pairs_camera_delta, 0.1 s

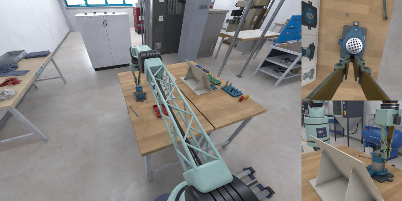R -144 -193 1280, 0 75 66, -94 23 -25, 12. Camera 858, 0 -75 -66

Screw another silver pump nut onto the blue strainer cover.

position x=-1 y=+0 z=+2 rotation rx=+0.2 ry=+14.1 rz=+12.8 grip=-4
